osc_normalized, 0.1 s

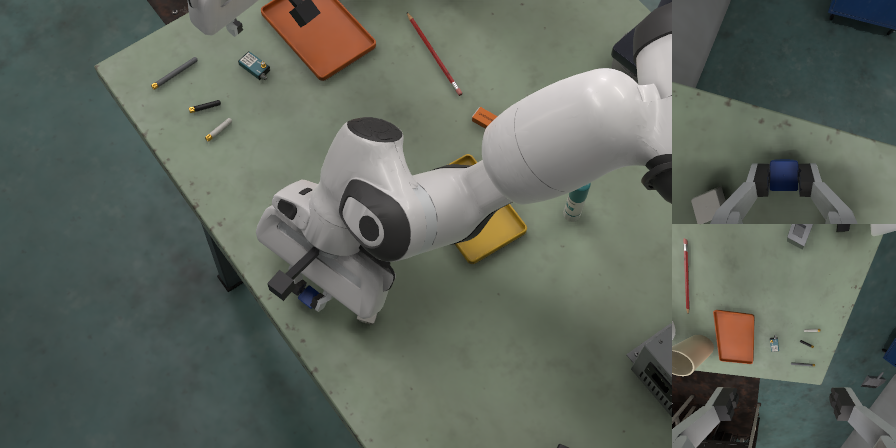R 450 -338 263, 1 1 -100, 100 2 1, 80. L 628 -68 41, 53 7 -85, 13 -99 0, 24. Camera 957 442 1452, -27 -36 -89, -73 68 -5

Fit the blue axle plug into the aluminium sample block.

[0.000, 0.000, 0.000, 0.000, 0.000, 0.000, -1.00, -0.069, -0.030, 0.064, 0.000, -0.001, -0.059, 1.00]
